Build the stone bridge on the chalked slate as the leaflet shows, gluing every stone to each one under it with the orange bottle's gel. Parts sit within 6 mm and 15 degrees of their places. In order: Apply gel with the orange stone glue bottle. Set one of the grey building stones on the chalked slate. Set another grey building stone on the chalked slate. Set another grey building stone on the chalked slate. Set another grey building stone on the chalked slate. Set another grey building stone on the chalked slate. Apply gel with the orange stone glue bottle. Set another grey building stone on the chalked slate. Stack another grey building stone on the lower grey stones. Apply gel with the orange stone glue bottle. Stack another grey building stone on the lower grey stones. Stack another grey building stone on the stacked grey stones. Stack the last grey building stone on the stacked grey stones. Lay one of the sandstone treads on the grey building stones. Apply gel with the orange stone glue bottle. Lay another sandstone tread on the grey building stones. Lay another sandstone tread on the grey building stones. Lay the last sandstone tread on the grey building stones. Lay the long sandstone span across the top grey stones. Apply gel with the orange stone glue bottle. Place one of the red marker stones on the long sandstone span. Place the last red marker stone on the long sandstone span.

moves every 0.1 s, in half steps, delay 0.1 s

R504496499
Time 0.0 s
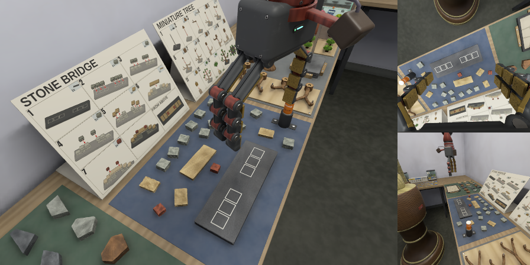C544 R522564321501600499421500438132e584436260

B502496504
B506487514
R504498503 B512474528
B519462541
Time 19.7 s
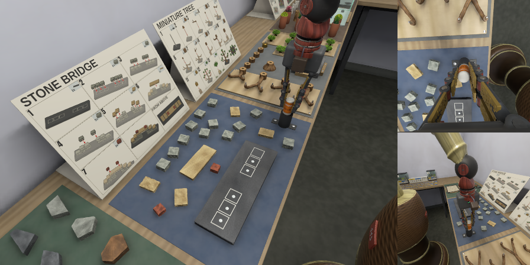C544 R566614397500600500585500448024e594459342

hold
hold
hold
R500498498500500500518
hold
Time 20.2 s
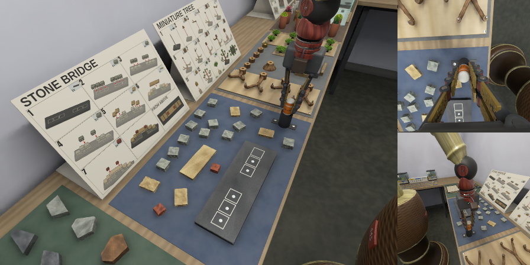C544 R566615397500600500585500448024e594459342

hold
hold
hold
hold
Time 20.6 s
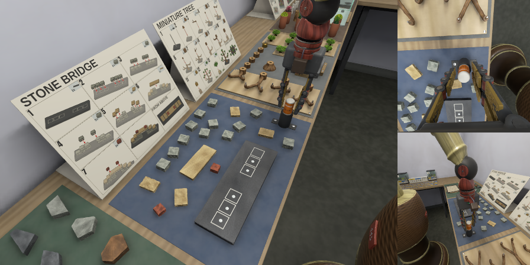C544 R566615397500600500585500448042e594459343

R501492496
R501478496
R500460498
R500432498500496500500
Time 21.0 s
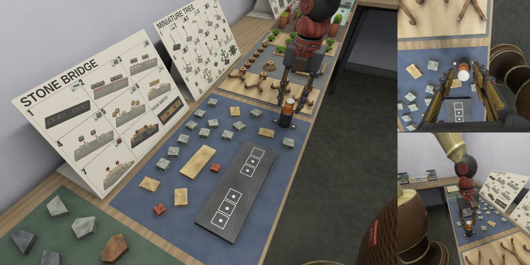C544 R566611397500600500585500448043e595457341

R499416492500494500500
R496428467502492500500
R493460434500492498500
R490500417498490498500
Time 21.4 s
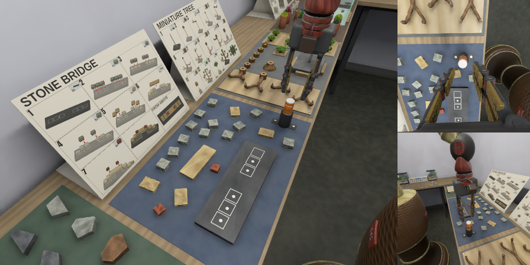C544 R566598390500600501588500452043e598449330

R488532419498490500500
R491564437500490500500
R495582459500490500500
R497588469498490502500e460546544
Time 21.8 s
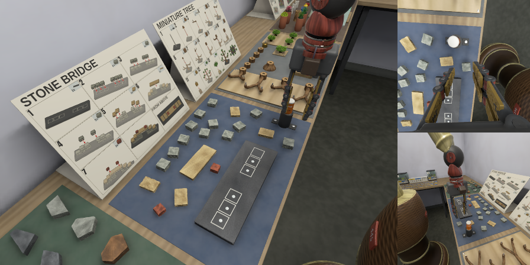C544 R563610377501600501591499459043e593452330

R500580478500492502500e464546542
R501558484502494502500e472536532
R500536486500496500500
R499512494
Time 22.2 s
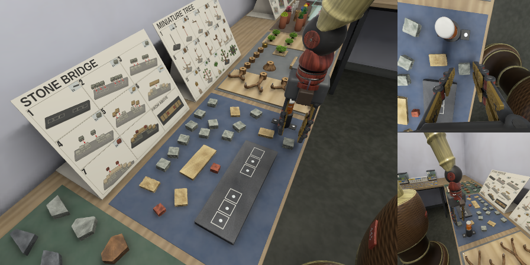C544 R563623374500600500593500463043e588458336

R500502498
hold
hold
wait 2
R501514496
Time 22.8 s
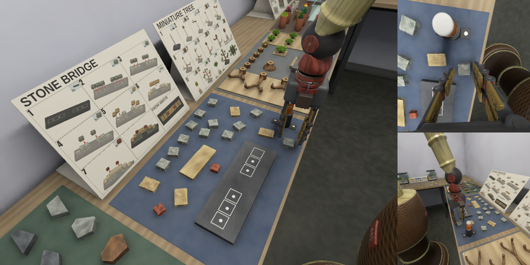C544 R563624374500600500593500464043e587460337

R501528494502498500500
R503530494
R501518496
hold
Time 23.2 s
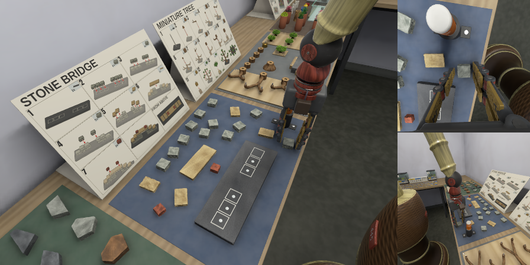C544 R563629373500600500593500464043e586463339

hold
R502496498
hold
hold
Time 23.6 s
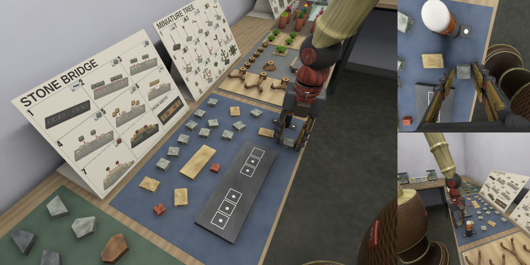C544 R563630373500600500593500464043e585464340

hold
R500496498500500500480
hold
hold
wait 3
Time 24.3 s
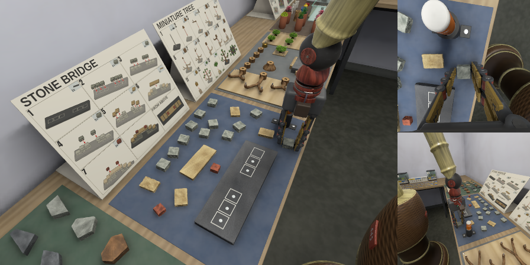C544 R563630373500600500593500464030e585464339

hold
hold
hold
hold
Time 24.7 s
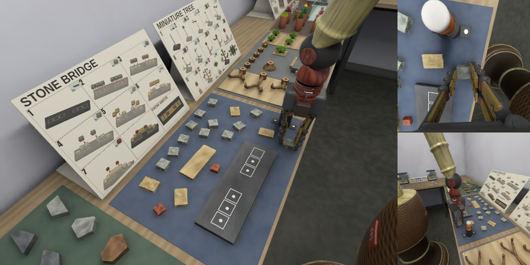C544 R563630373500600500593500464029e585464339

R500488498
R499470496
R483456479500502502500
R460456452500504502500
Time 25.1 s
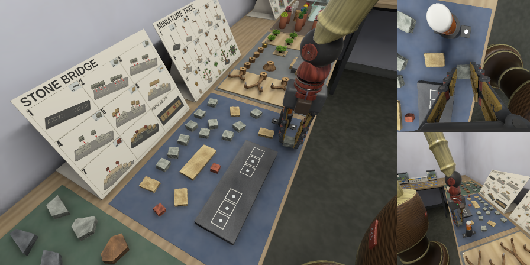C544 R562626372500600500593500464029e586460336

R439468430500506500500
R427482420498506500500
R425494418498506500500
R427498418498508502500
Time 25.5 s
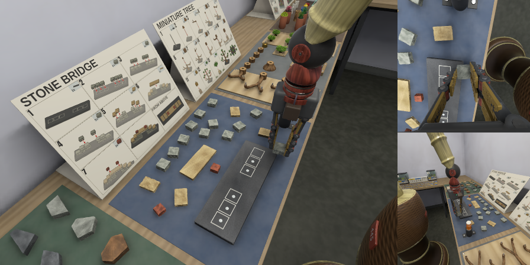C544 R548622357501600501592500460029e579457325

R429496419498508502500
R429496419498506502500
R427496418498506502500
R425498418497506504500
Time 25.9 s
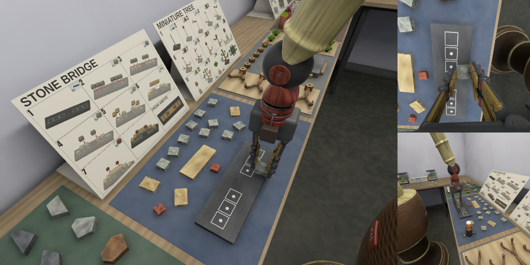C544 R534621342501600501590499456029e572457318

R425496420497506504500
R427496420498506502500
R430496423498508502500
R434498426498506502500
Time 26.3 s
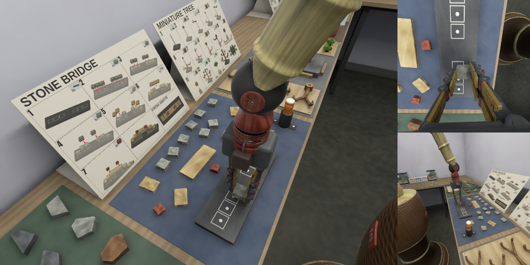C544 R518621326501600501588500452029e564458308

R448500438498506502500
R462502459
R479504478
hold
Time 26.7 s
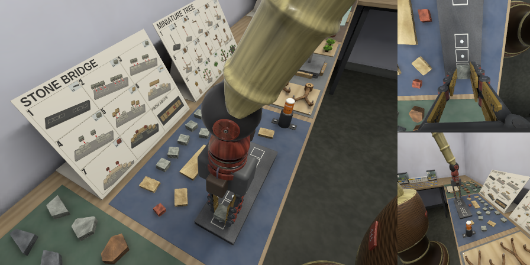C544 R508622314500600501586500449029e558460300

hold
hold
hold
hold
hold
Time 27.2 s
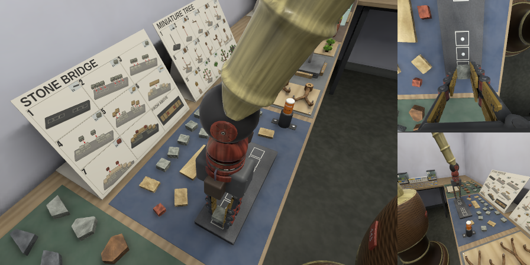C544 R508622314500600500586500449029e557461300

R504496503
hold
hold
hold
R502508502
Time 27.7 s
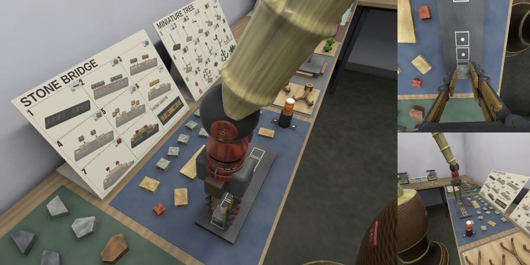C544 R508622314500600500586500449029e558461300

R502518502
R504522503
R502516502
R502510500
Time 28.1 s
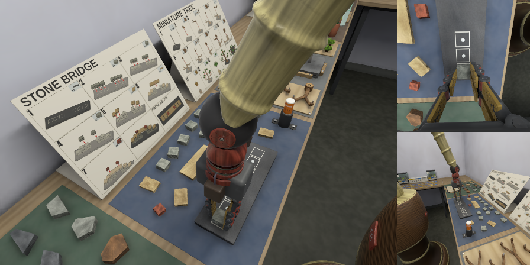C544 R508626315500600500586500449029e555463301

R502506500
hold
hold
R502496500
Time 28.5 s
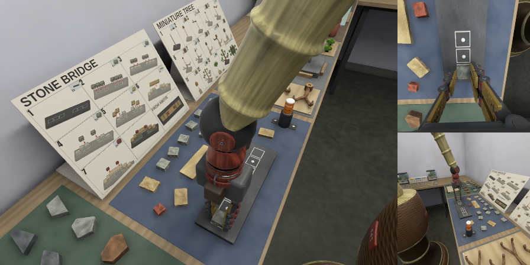C544 R508627315500600500586500449029e554465301

hold
hold
hold
R502498500500500500514
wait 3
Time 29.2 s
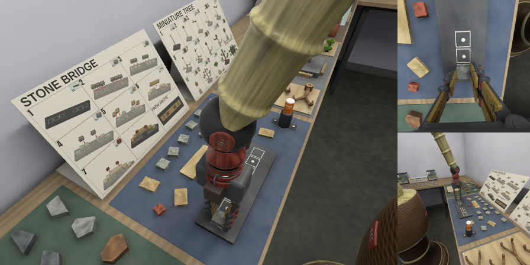C544 R508627315500600500586500449029e554465301

hold
R504496501
hold
hold
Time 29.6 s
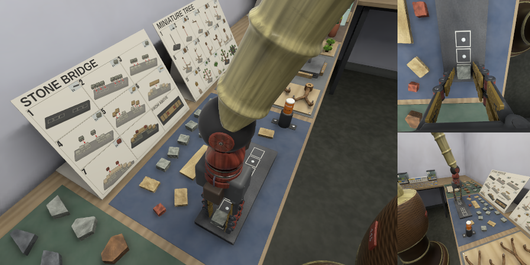C544 R508627315500600500586500449043e554465301

R502490500
R502474500
R494460509
R474454534
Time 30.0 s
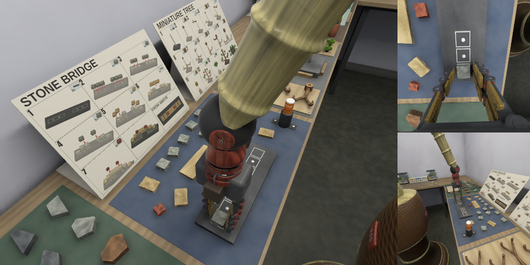C544 R508626315500600500586500449043e556463301

R453464559500498500500
R438482575
R433500582500498500500
R431506581
